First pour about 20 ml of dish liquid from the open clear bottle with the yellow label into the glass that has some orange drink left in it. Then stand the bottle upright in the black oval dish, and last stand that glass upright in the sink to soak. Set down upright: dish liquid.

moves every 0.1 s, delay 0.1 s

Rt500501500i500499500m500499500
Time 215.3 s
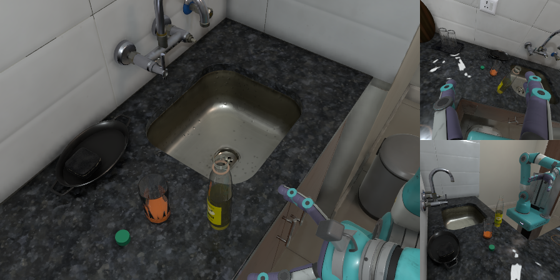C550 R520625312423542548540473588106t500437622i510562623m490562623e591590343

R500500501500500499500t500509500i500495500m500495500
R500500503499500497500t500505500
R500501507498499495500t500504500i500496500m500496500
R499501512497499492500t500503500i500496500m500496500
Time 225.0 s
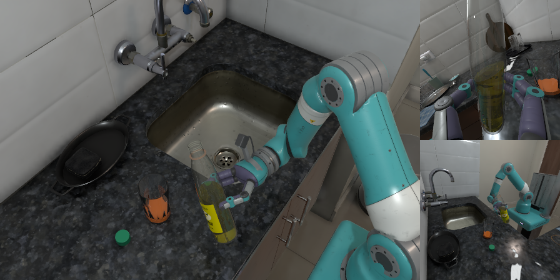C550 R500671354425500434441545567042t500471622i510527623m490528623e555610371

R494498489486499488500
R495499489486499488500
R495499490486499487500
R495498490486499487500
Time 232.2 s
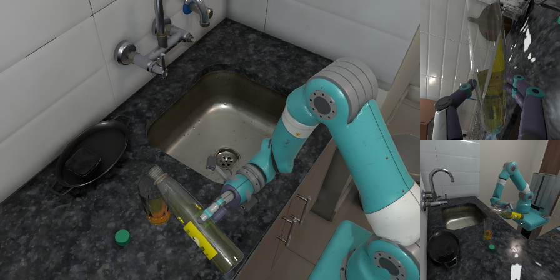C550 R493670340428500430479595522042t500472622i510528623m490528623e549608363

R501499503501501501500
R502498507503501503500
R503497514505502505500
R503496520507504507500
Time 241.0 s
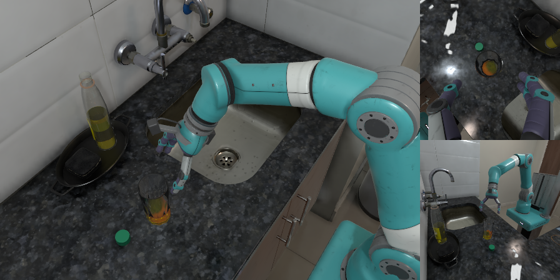C550 R478664368453587486472500596092t500446622i510552623m490552623e557594342

R491517496i500495500m500496500
R489523494t500503500i500496500m500496500
R488524494m500496500
R489521496t500502500
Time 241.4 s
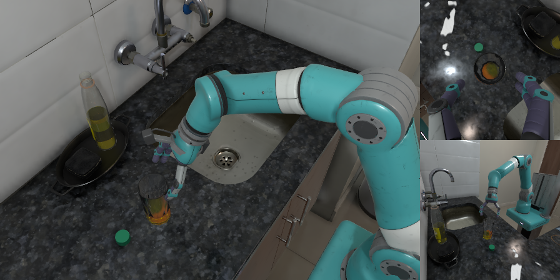C550 R474671367453587486472500596081t500452622i510547623m490548623e553596343

R491518497t500500501i500498500
R493515497t500506501i500493501m500494501
R494511498t500501500i500498500m500498500
R496508499t500507500i500495500m500494500
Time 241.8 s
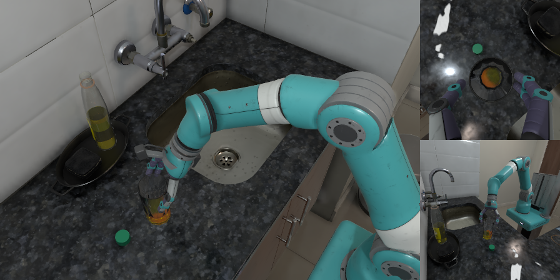C550 R470680365453587486472500596076t500454623i510544623m490544623e547599345

R498504500t500498499i500503499m500502499
Ri500503500
hold
Rt500504500i500495500m500495500
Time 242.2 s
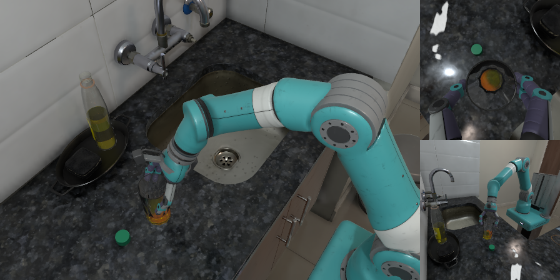C550 R469682365453587486472500596073t500456622i510543623m490543623e546600345

Rt500507500i500495500
hold
Ri500495500m500495500
Ri500495500m500495500
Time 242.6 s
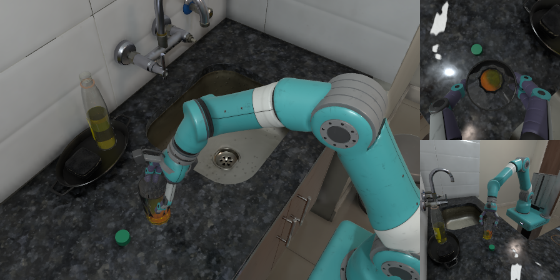C550 R469682365453587486472500596065t500460622i510540623m490539623e546600345

Ri500495500m500499500
Rt500502500i500495500m500501500
Rt500503500i500501500
Rt500503500i500501500
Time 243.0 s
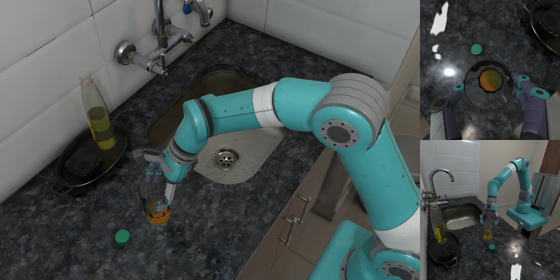C550 R469682365453587487472500596061t500462622i510536623m490537623e546600345

Rt500505500
Rt500505500
Rt500502500i500498500m500497500
R500500500t500508499i500492499m500492500
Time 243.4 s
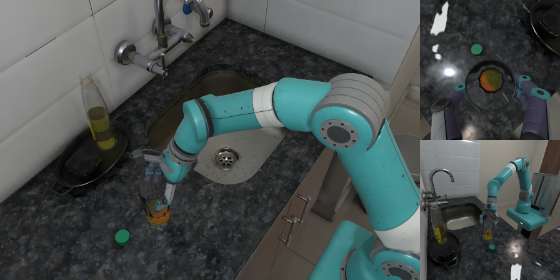C550 R469682365453587486472500596059t500465622i510538623m490538623e546600345

Rt500514498i500486499m500487499
Rt500516497i500485498m500486499
R500496500t500518497i500485499m500486499
R500491500
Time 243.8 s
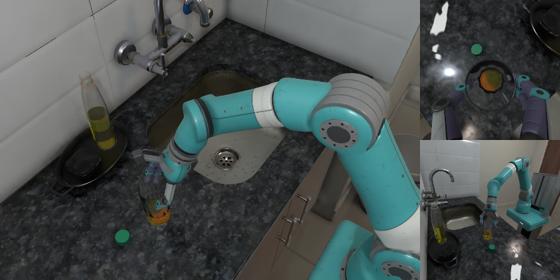C550 R469682365453587486472500596056t500466622i510536623m490536623e546600345

R500485500i500486498
R500481500
R500482500
R500487500
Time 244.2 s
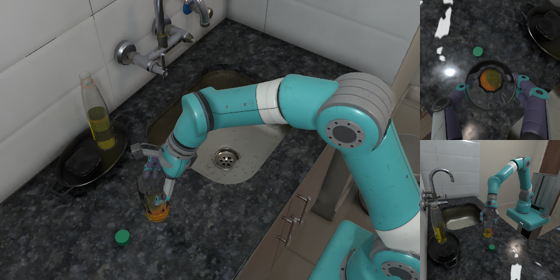C550 R469676365453587487472500596056t500466622i510536623m490536623e548599344

hold
hold
R501499500
hold
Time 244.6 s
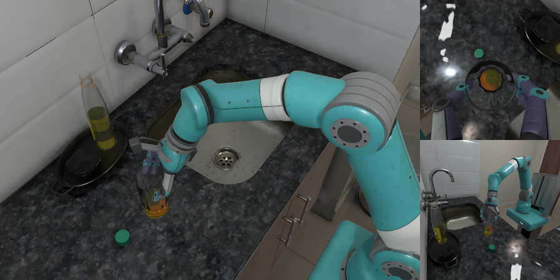C550 R469673365453587486472500596056t500466622i510536623m490536623e549598343

hold
hold
hold
hold
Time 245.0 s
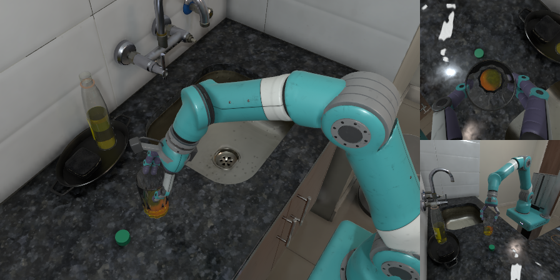C550 R469673365453587486472500596056t500466622i510536623m490536623e549598343

hold
R502499505500501500500
R505499511500503500500
R511499520500507500500
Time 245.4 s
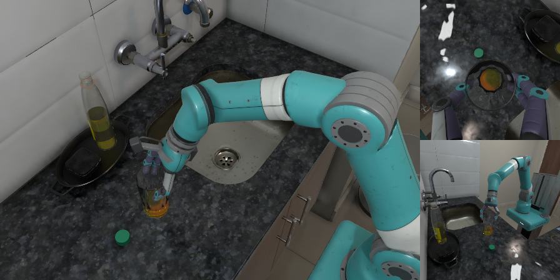C550 R469673365453587487473500596056t500466622i510536623m490536623e549598344

R516498529500510500500
R520498538500513500500
R522498545500515500500
R524498547500515500500
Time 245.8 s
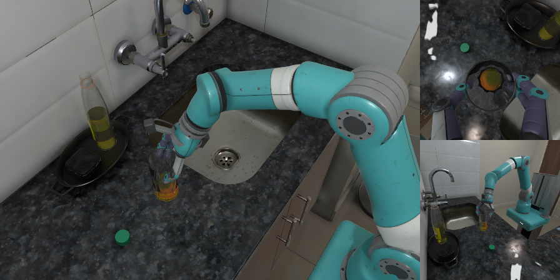C550 R475673378451587493487500599056t500466622i510536623m490536623e552598347

R524498547501516499500
R524499547501516499500
R524501547500516500500
R524508546500515500500
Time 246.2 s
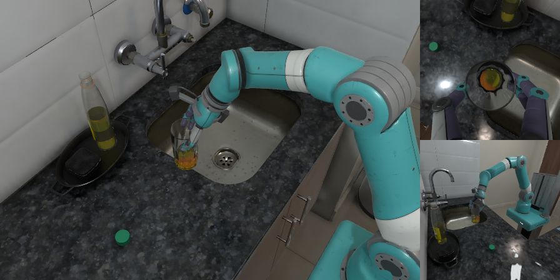C550 R486672399452587505510500599056t500466622i510536623m490536623e556598353

R523517543501514500500
R518529536501512500500
R514539528501510500500
R510547519501507499500
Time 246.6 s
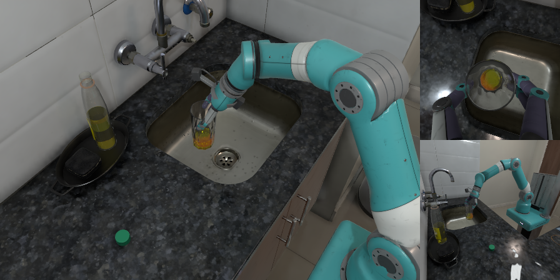C550 R495680418453587515531501595056t500466622i510536623m490536623e557603361

R506551512500505499500
R503553507500503500500
R503553504
R503550503501501500500
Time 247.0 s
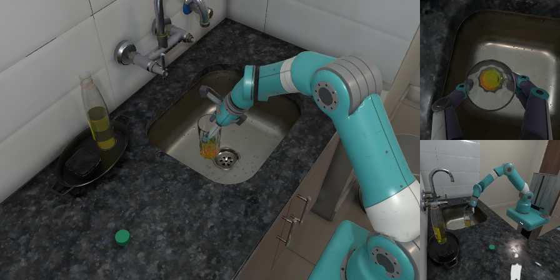C550 R498702424455587518539501592056t500466622i510536623m490536623e552612371

R502545503
R501536502500501500500
R501526501
R501518500
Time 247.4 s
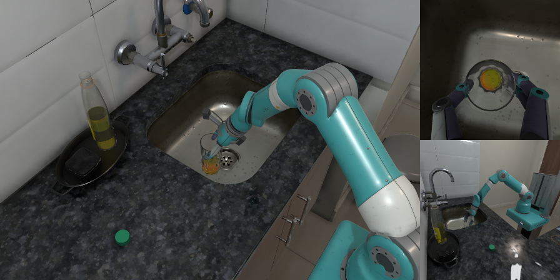C550 R499722426455587519540500592056t500466622i510536623m490536623e548623378

R501513500
R500510500
R500507499
R500503499
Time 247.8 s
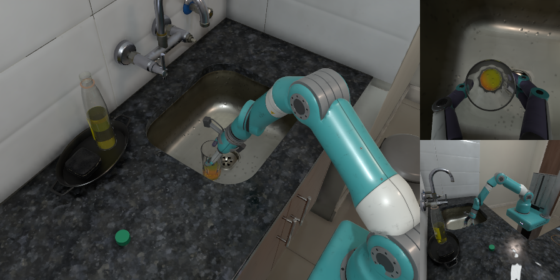C550 R499729426456587519540500592056t500466622i510536623m490536623e547628381

hold
hold
hold
hold
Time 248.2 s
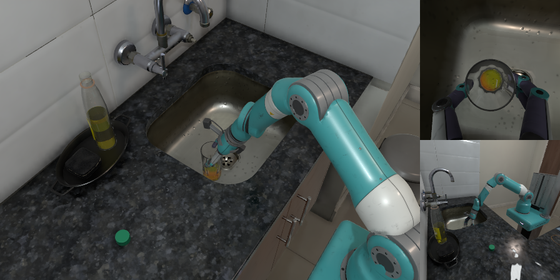C550 R499729426455587519540500592056t500466622i510536623m490536623e547628381

hold
R500501500t500512498i500491499m500491499
Rt500503500i500498500m500498500
Rt500499500i500501500m500501500
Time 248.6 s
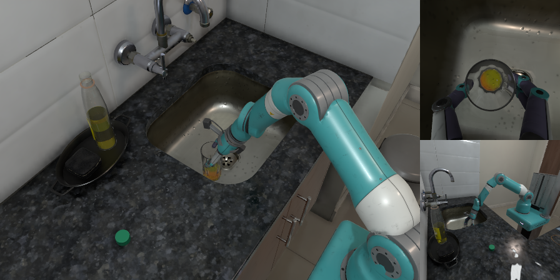C550 R499729426455587519540500592056t500466622i510536623m490536623e547628381

Rt500498500i500502500m500502500
Rt500497500i500503500m500503500
Rt500494500i500505500m500505500
Rt500492500i500505500m500505500
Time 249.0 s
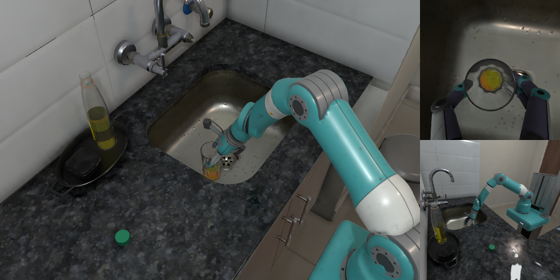C550 R499730426455587519540500592061t500463622i510538623m490538623e547629381

Rt500494500
Rt500497500
hold
R500498500t500496500i500505500m500505500
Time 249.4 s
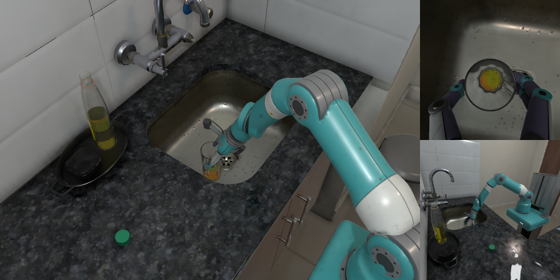C550 R499730426455587519540500592072t500456622i510543623m490542623e547629381

R501494500t500487500i500513500m500513500
R503488499t500481500i500519500m500519500
R506478497t500485500
R509469496
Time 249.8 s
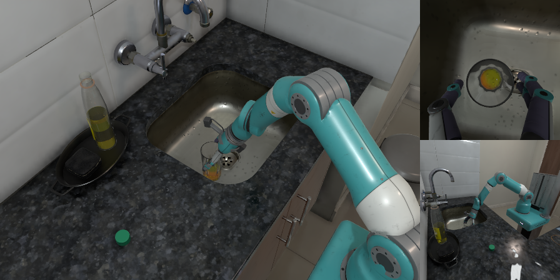C550 R500727426455587519540500592095t500445623i510554624m490554624e548626380

R512460495
R514454494t500499500
R515452493
R516452493
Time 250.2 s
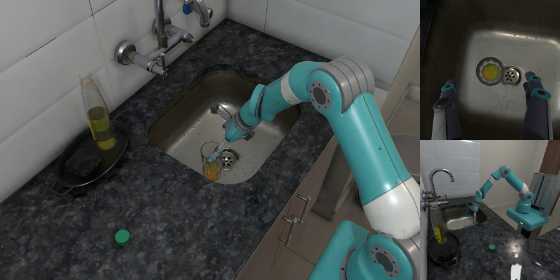C550 R505710424455587520540500592106t500437622i510563623m490563623e554613373

R516453493
R516455494
R513460494
R510469495
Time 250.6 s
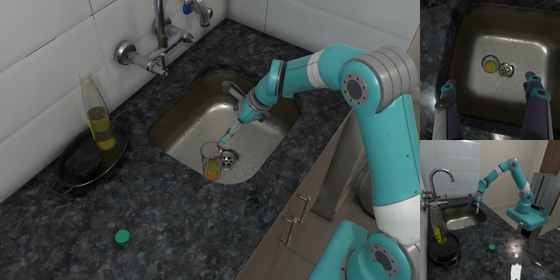C550 R512689421455587520540500592106t500436622i510563623m490563623e562601363

R507479497
R504488499
R501495500
R500499500
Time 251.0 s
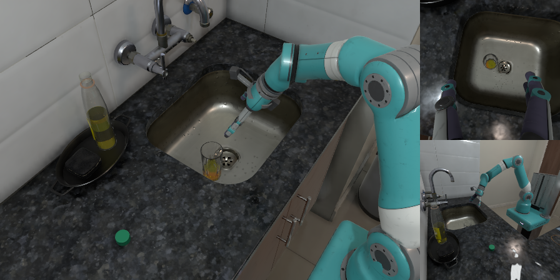C550 R515679419455587520540500592106t500436622i510563623m490563623e566597357

hold
hold
hold
hold
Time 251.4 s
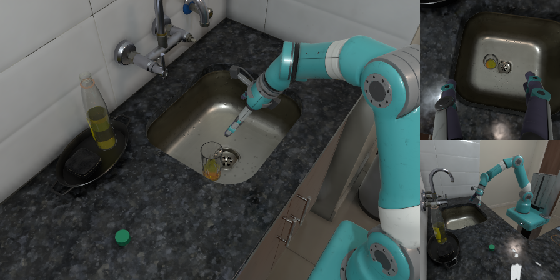C550 R515679419455587519540500592106t500436622i510563623m490563623e566597357

hold
hold
hold
hold
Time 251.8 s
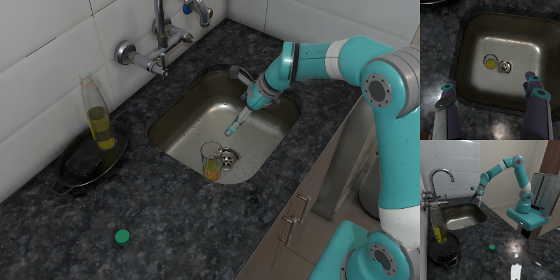C550 R515679419455587519540500592106t500436622i510563623m490563623e566597357

hold
hold
hold
hold
